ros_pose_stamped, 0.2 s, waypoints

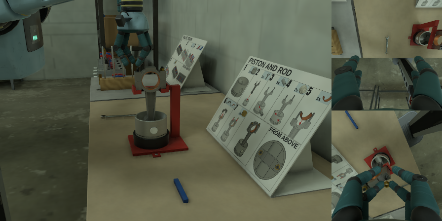R 367 46 279, 0 0 -100, -87 49 0, 22, tips 19 -19 131, 19 19 131, -19 12 130, -19 -12 130. L 377 347 421, 0 0 -100, 0 -100 0, 112, tips 19 66 131, 19 -66 131, -19 -66 131, -19 66 131. Base. Camera 271 -795 416, 21 92 -33, 98 -22 0
right_pose: {position: {x: 0.3672, y: 0.0456, z: 0.2785}, orientation: {x: -0.505, y: 0.863, z: 0.000, w: 0.001}}
right_gripper: {position: 0.0216}
right_thumb: {thumb_x: 0.0186, thumb_y: -0.0192, thumb_z: 0.1311}
right_index: {index_x: 0.0186, index_y: 0.0186, index_z: 0.1311}
right_middle: {middle_x: -0.0186, middle_y: 0.0116, middle_z: 0.1301}
right_ring: {ring_x: -0.0186, ring_y: -0.0121, ring_z: 0.1303}
left_pose: {position: {x: 0.3770, y: 0.3468, z: 0.4213}, orientation: {x: 1.000, y: 0.001, z: -0.001, w: 0.001}}
left_gripper: {position: 0.1117}
left_thumb: {thumb_x: 0.0186, thumb_y: 0.0661, thumb_z: 0.1310}
left_index: {index_x: 0.0186, index_y: -0.0661, index_z: 0.1310}
left_middle: {middle_x: -0.0186, middle_y: -0.0661, middle_z: 0.1311}
left_ring: {ring_x: -0.0186, ring_y: 0.0661, ring_z: 0.1310}
base: {forward: 0.0000, left: 0.0000, turn_left: 0.000}

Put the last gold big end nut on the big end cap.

right_pose: {position: {x: 0.3678, y: 0.0436, z: 0.2724}, orientation: {x: -0.505, y: 0.863, z: 0.000, w: 0.001}}
right_gripper: {position: 0.0219}
right_thumb: {thumb_x: 0.0186, thumb_y: -0.0193, thumb_z: 0.1311}
right_index: {index_x: 0.0186, index_y: 0.0189, index_z: 0.1312}
right_middle: {middle_x: -0.0186, middle_y: -0.0066, middle_z: 0.1213}
right_ring: {ring_x: -0.0186, ring_y: 0.0064, ring_z: 0.1213}
left_pose: {position: {x: 0.3771, y: 0.3467, z: 0.4213}, orientation: {x: 1.000, y: 0.001, z: -0.001, w: 0.000}}
base: {forward: 0.0000, left: -0.0009, turn_left: -0.001}
